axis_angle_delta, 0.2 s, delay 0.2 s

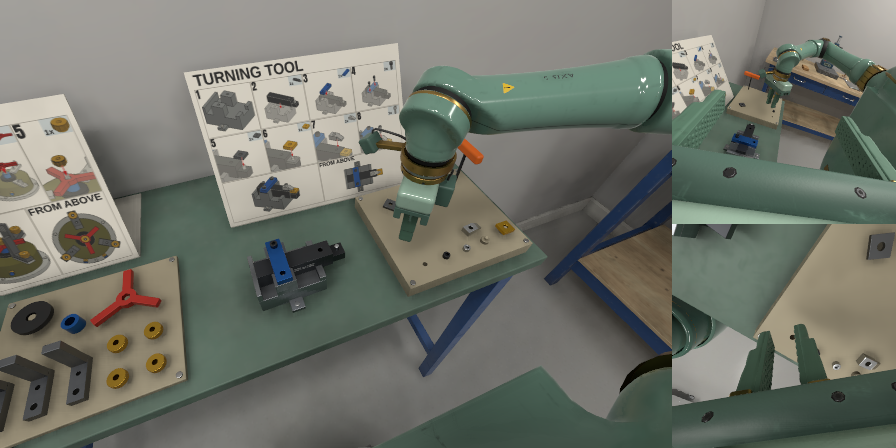R 391 -259 90, 0 0 -100, 75 -67 0, 22. L 393 227 355, 5 -100 -7, -99 -5 12, 110. Base. Head -21 50. Camera 128 -28 488, 60 -23 -76, -36 -93 0

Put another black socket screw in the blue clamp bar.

right position: -1.8 -5.0 -2.1; rotation: 0.00 0.00 1.00 41.1; gripper: 2.5
left position: 0.0 0.0 0.0
base: 0.0 0.0 0.0
